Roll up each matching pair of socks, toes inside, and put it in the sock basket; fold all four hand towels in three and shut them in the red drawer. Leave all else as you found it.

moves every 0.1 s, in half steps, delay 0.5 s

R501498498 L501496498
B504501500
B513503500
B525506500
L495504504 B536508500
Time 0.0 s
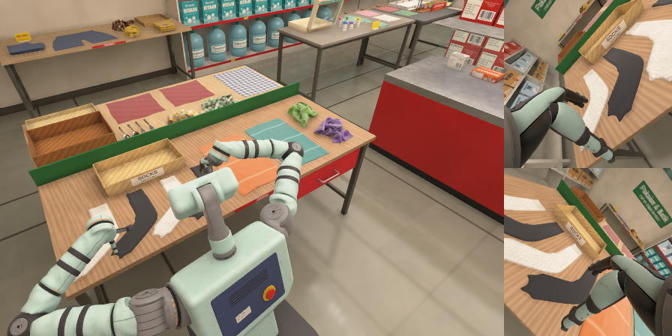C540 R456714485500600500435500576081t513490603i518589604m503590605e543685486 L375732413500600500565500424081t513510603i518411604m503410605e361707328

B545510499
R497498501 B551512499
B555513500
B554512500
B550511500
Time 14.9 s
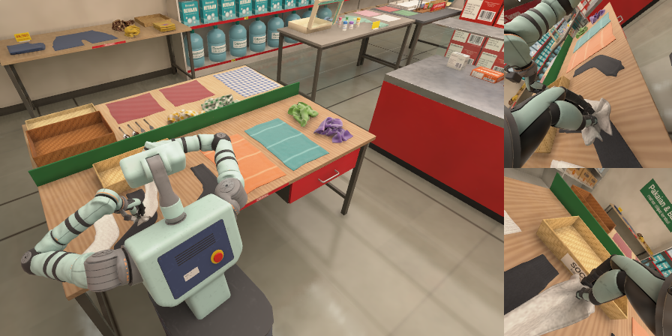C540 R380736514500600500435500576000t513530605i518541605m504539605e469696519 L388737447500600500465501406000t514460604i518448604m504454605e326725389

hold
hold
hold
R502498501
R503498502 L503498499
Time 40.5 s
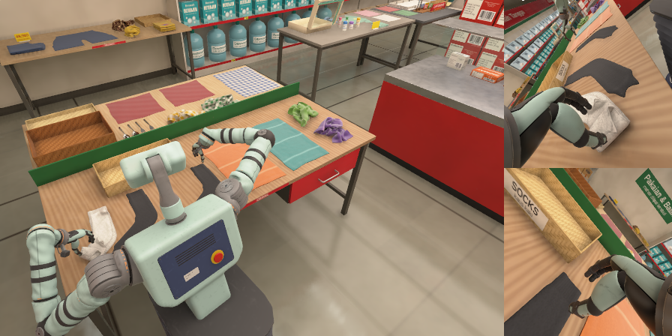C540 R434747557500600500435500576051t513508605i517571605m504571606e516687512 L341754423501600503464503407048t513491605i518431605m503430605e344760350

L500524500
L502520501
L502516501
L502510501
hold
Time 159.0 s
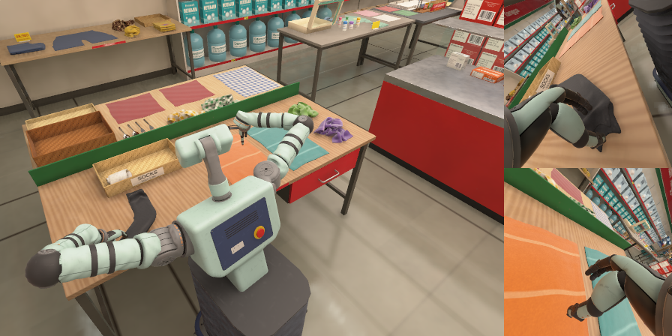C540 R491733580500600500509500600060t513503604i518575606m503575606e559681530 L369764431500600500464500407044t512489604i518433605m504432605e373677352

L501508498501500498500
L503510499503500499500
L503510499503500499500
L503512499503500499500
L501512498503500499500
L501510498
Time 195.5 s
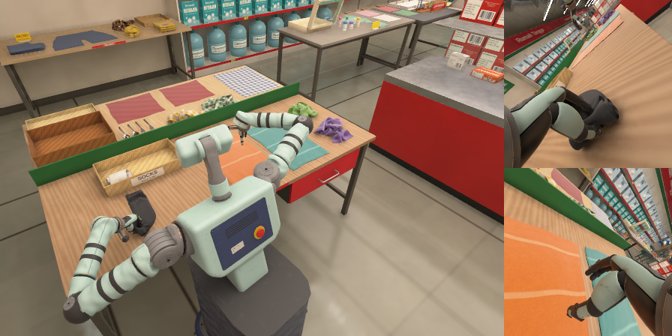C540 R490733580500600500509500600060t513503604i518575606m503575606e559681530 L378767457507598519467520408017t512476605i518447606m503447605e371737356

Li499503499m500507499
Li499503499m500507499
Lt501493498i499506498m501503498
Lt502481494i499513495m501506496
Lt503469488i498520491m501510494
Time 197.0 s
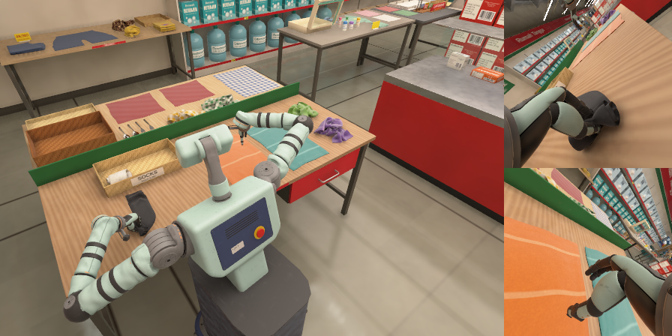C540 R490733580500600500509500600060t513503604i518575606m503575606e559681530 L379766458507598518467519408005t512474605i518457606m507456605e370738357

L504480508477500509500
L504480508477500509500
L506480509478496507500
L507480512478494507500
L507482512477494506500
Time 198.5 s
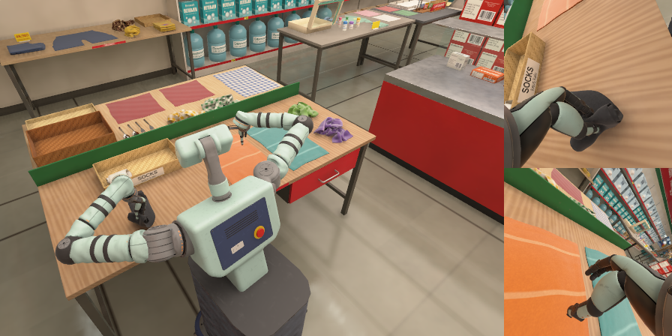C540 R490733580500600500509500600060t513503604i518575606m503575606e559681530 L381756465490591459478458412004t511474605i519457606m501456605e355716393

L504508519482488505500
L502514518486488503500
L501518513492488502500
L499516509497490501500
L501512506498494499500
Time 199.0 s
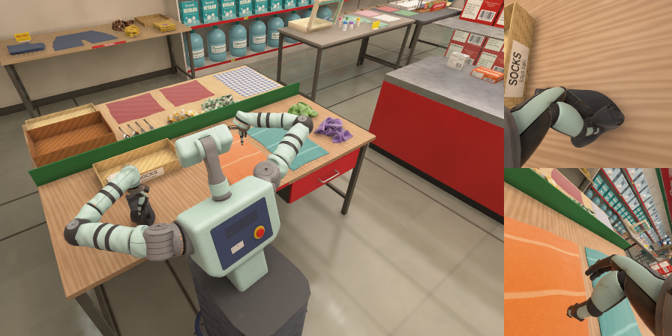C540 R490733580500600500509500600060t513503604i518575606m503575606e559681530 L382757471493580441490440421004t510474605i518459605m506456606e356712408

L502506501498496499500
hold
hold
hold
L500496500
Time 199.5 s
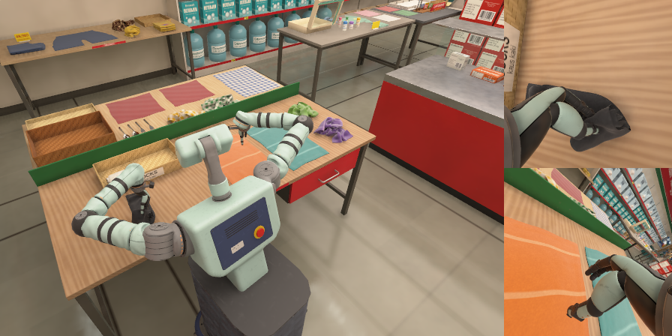C540 R490733580500600500509500600060t513503604i518575606m503575606e559681530 L382761475499573432498432427004t509474605i518458605m501457606e358712417

L498496503499500502500
L498496506497498501500
L499496509496496499500
L499496509496496499500
L499496509497496501500
L499498509499496502500
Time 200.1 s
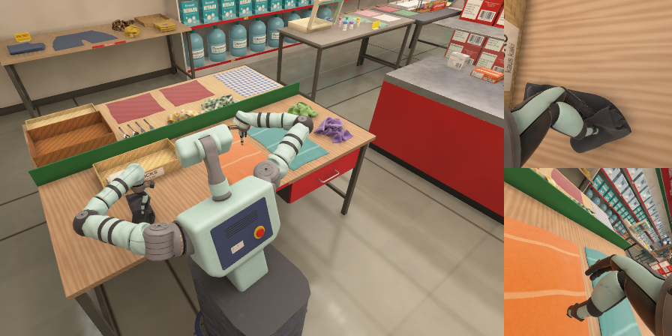C540 R490733580500600500509500600060t513503604i518575606m503575606e559681530 L382762476499573432499432427004t509474605i518458605m501457606e359712418

L497498508502496501500t508462482
L497500508504496501500
L498502506506498499500
L498502503504498501500
L499500502504498501500
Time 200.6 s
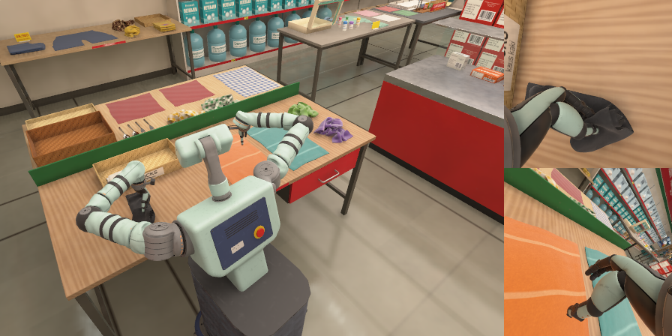C540 R490733580500600500509500600060t513503604i518575606m503575606e559681530 L382761479502570429502429430004t509474605i518459605m501457606e360711422

hold
L501498498
hold
hold
hold
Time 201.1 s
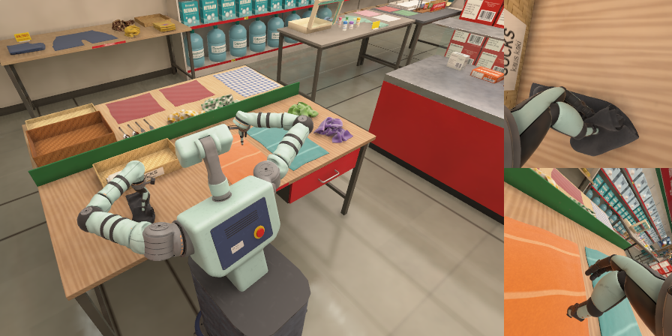C540 R490733580500600500509500600060t513503604i518575606m503575606e559681530 L381762481504573431504431427004t509474605i518459605m501457606e360712423

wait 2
L499496497503500499500e503512499
L500496500504500501500t507469487i497516492m503509495
L500496500506500502500t505486495i499498499m502499498
L501496498507500500500t504502499i500487500m502489500
L500496500506500499500t504505499i500485500m501486499
L500496500506500499500t504507499i499486498m502488499
L500496500507500500500t502506500
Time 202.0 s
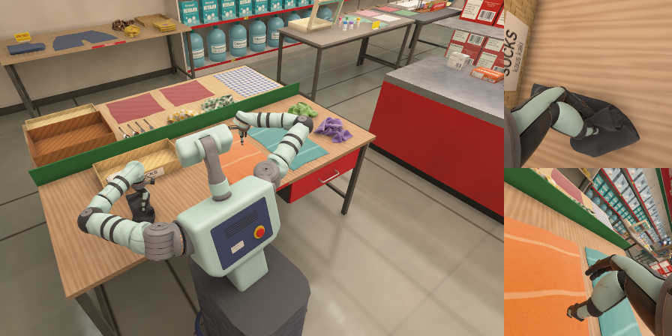C540 R490733580500600500509500600060t513503604i518575606m503575606e559681530 L381762481504574433504433426004t509474605i518459605m501457606e360714422

Lt500503500i499497500m500498500
Lt499500501i500501501
L501498498502500501500t500495500i500500501
Lt500488498i500504499m500502499
Lt501483496i500507498m500504499
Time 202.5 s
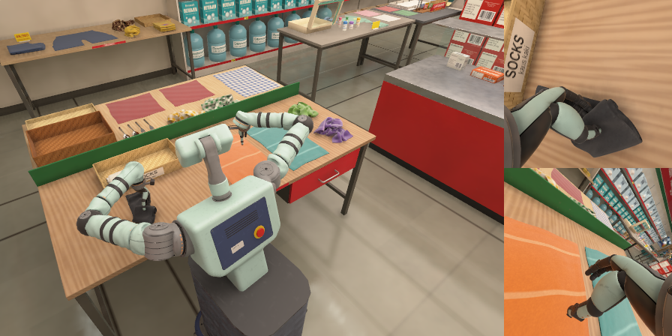C540 R490733580500600500509500600060t513503604i518575606m503575606e559681530 L381762482504578437504437422024t513478604i518442605m504442605e360715421

Lt501488497i500506499
L499496504506500499500t500500499i500499500m500499500
L499494512510500500500t500514502i500491501m500491501
L500492514516500501500t499522502i500486501m500487501
L499492516521500502500t500520502m500489501
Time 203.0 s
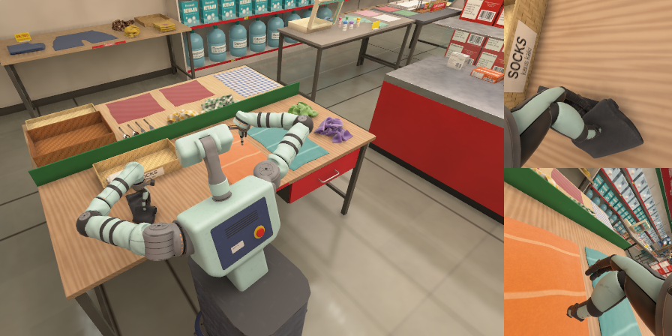C540 R490733580500600500509500600060t513503604i518575606m503575606e559681530 L381762482503579439505439421019t513474604i517442605m503442604e360715420

L499488512523500501500
L501484503526500501500t500506500
L499476497529500500500
L499468494529500500500
L500466493526500501500
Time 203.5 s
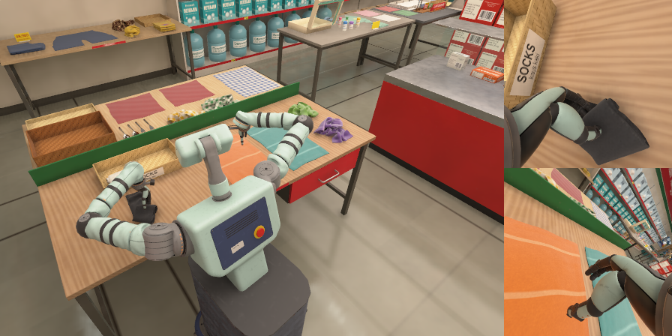C540 R490733580500600500509500600060t513503604i518575606m503575606e559681530 L381762486503584446505446416035t513482604i518435605m503435605e360716419

L502468494526500501500
L501476491526500501500
L498484484526502501500
L498490474526504501500
L499492466526504501500
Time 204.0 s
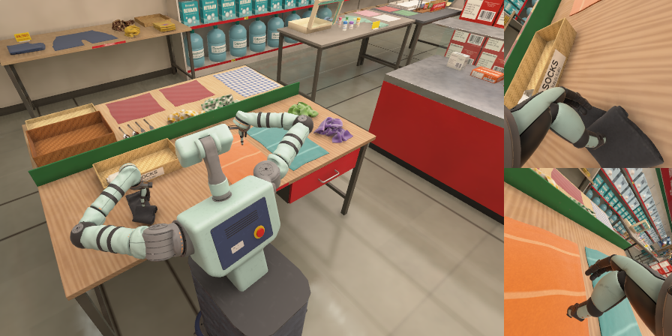C540 R490733580500600500509500600060t513503604i518575606m503575606e559681530 L381756487502595469505469405048t513491605i518431605m503431605e358719411

L499492458524504500500e504522430
L499494458520504499500
L498496467516504498500
L500498476512502501500
L500498486
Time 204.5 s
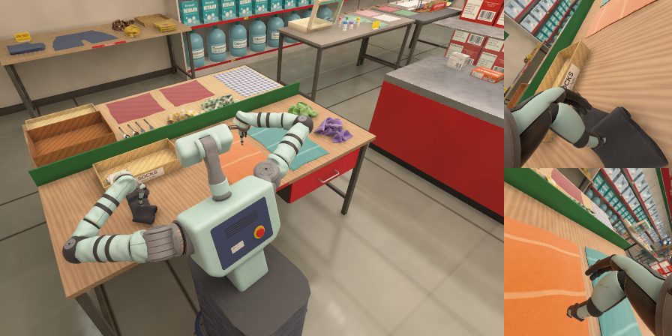C540 R490733580500600500509500600060t513503604i518575606m503575606e559681530 L380752484500600494504494400048t513491604i518431605m503431605e356722397

hold
hold
hold
L499500504501500498500t500501500i500499500m500499500
L500504514503502499500
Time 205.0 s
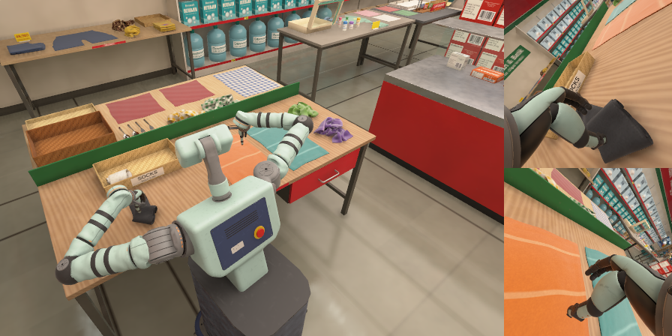C540 R490733580500600500509500600060t513503604i518575606m503575606e559681530 L380751476499600510501510400048t513491604i518431605m503431605e358725380

L499508523504502501500
L499512526504502501500i500499500m500499500
L500516524504502501500
L500520522504502501500
L499526512504500501500
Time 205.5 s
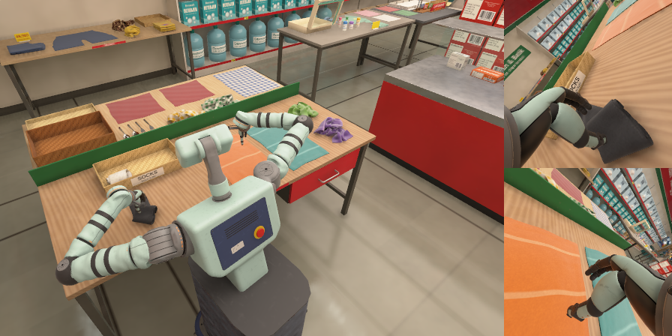C540 R490733580500600500509500600060t513503604i518575606m503575606e559681530 L380752477500599510501510401048t513491605i518431605m503431605e358725380

L501528503503500499500
L500530500
L502530501
L501524498
L501516498
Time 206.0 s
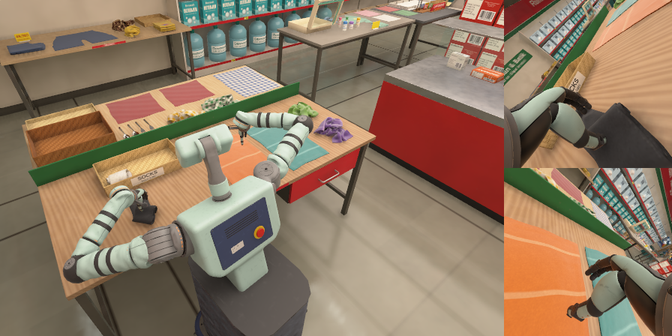C540 R490733580500600500509500600060t513503604i518575606m503575606e559681530 L380757484500599514499514401050t513492605i518430605m503430605e359731385

L501506498
hold
hold
hold
L500500500t500495500i500505500m500505500
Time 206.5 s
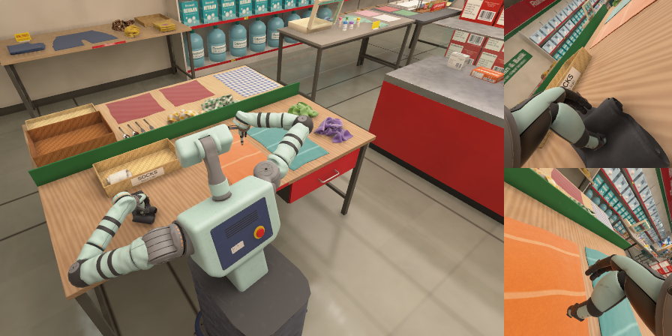C540 R490733580500600500509500600060t513503604i518575606m503575606e559681530 L380765485500599515499515401050t513492604i518430605m503430605e361737385

hold
Li500505500m500505500
Lt500495500i500505500m500505500
Lt500495500i500505500m500505500
Li500505500m500505500
Lt500496500i500505500m500505500
Lt500496500i500505500m500505500
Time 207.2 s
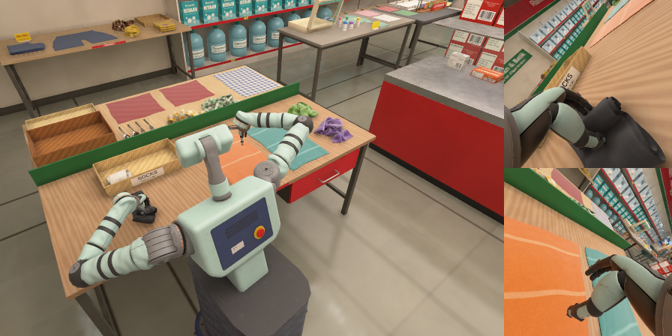C540 R490733580500600500509500600060t513503604i518575606m503575606e559681530 L380765485500599514499514401044t512490604i518433605m503433605e361737385

Lt500496500i500505500m500505500
Lt500495500i500505500m500505500
Lt500495500i500505500m500505500
Lt500495500i500506500m500505500
Lt500495500i500506500m500506500
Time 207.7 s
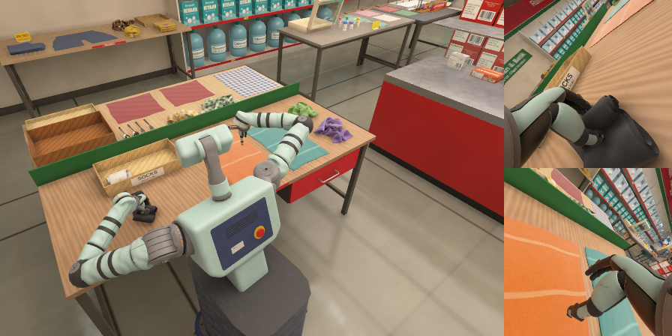C540 R490733580500600500509500600060t513503604i518575606m503575606e559681530 L380765485500599514499514401033t512486604i518440605m503440605e361737385

Lt500494500i500506500m500506500
Lt501494500i500506500m500506500
Lt501494500i500506500m500506500
Lt501493499i500507499m500506499
Lt500492499i500507498m500507499
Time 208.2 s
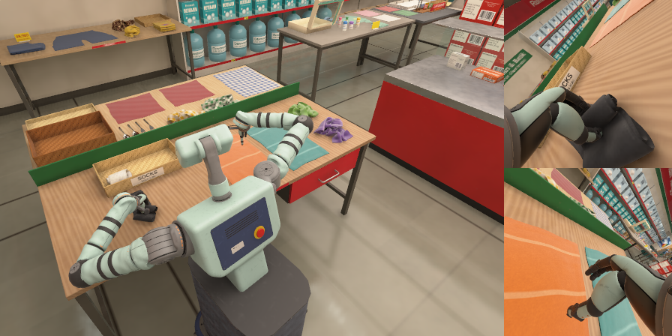C540 R490733580500600500509500600060t513503604i518575606m503575606e559681530 L380765485500599515499515401021t512481605i518448606m503448606e361737385

Lt500497499i500507498m500507499
Lm500507499
hold
Lt501490498i499503499m501503498
Lt502477493i498510495m501506495
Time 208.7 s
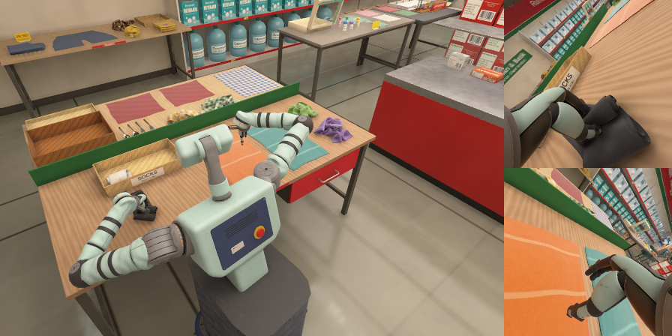C540 R490733580500600500509500600060t513503604i518575606m503575606e559681530 L380765485500599515499515401009t512477605i518455606m503455606e362737385

Lt504466487i498517491m502510493
Lt504464484i498520489m501512493
L500500500
Lt505465484
L502498501i498520489m501513493
L502498501
L502500501i497521489
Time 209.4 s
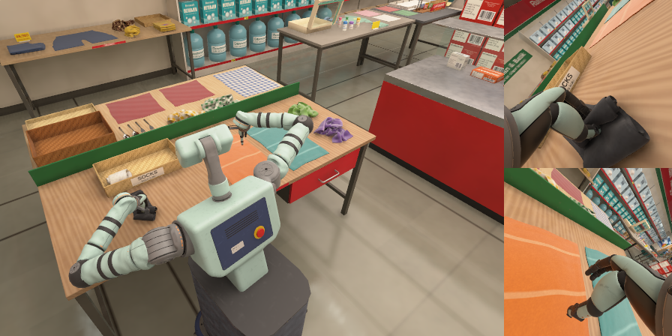C540 R490733580500600500509500600060t513503604i518575606m503575606e559681530 L380765485500599515499515401005t512476605i516459605m502459605e362737385

Lt504465483
L500498500i497521488m501514492
L499500502t504464483i497521488
L501500503i497521488
hold
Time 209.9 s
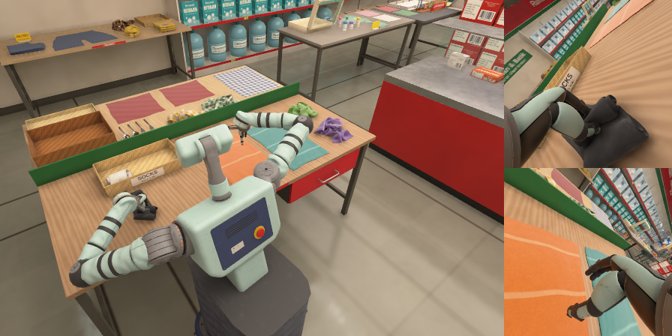C540 R490733580500600500509500600060t513503604i518575606m503575606e559681530 L380766485500599515499515401004t513475605i518459605m504459606e362738385

hold
L500500500
L502500501
L501500503
hold
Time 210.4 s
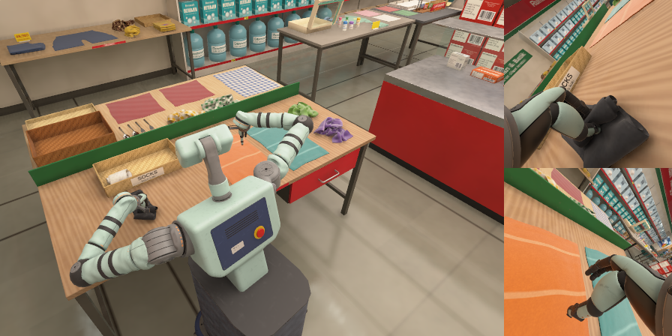C540 R490733580500600500509500600060t513503604i518575606m503575606e559681530 L380766486500599515499515401004t513476605i518459605m504459606e362738386

Lt505463483m501514492
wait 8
L500498500497500501500
L500492500492500502500
L500488500486500500500
L501484498481500499500
L501480498478500500500
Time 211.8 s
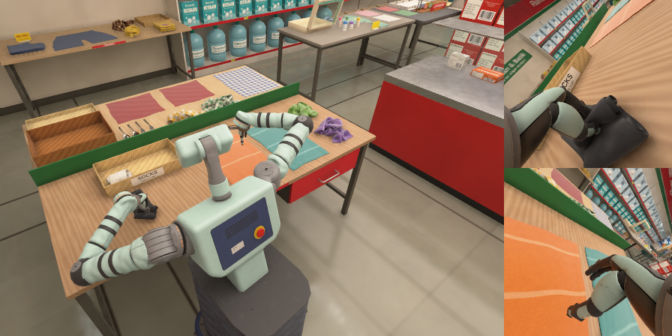C540 R490733580500600500509500600060t513503604i518575606m503575606e559681530 L380766487500599515499515401004t512476605i518459605m503459606e362738386

L499480497476500500500i497521488
L501482496474500502500
L502484494474500502500
L502486494476502500500
L500490493476502500500t505462482
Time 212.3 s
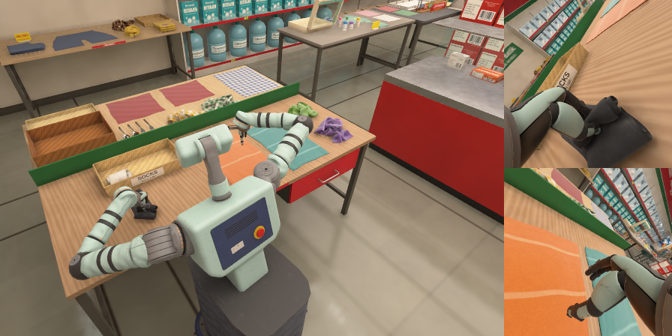C540 R490733580500600500509500600060t513503604i518575606m503575606e559681530 L380764486500600504499504400004t512476605i518460605m503459606e360734391

L501492488474504502500i497521488
L500492486474504502500
L500492483474504502500
L502492479474506502500
L502494479476506500500
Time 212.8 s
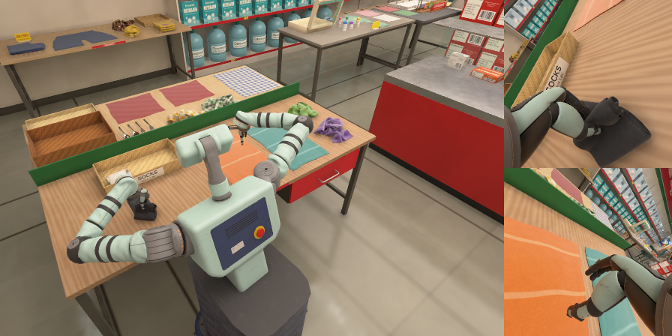C540 R490733580500600500509500600060t513503604i518575606m503575606e559681530 L380760485499598481498481402004t512476605i518460605m503460606e357725401

L501494481476504500500
L501496481474504502500
L500498483474504502500
L500502486476504503500
L500504486476506503500
